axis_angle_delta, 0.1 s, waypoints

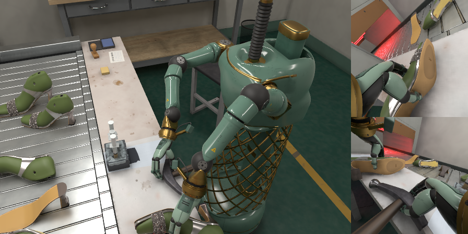R 444 198 14, -12 57 -81, 94 33 10, 29, tips 12 22 103, 12 64 105, 3 61 104. L 472 393 38, 0 0 -100, -72 -69 0, 46, tips 13 -11 105, 18 -69 105, 3 -70 105. Camera 608 735 773, -25 -70 -67, -94 33 0

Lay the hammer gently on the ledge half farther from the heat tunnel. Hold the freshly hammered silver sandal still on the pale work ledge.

right position: 0.9 -5.7 -0.1; rotation: -0.12 0.30 0.95 2.7; gripper: 1.4; thumb: 0.5 3.3 -1.5; index: 0.5 -3.1 -1.0; middle: 0.1 -1.1 -0.2
left position: 0.1 -0.1 0.0; rotation: 0.20 -0.13 -0.97 0.7; gripper: 3.2; thumb: 0.3 -4.0 -1.4; index: -0.1 2.7 -0.7; middle: 0.0 1.5 -0.4
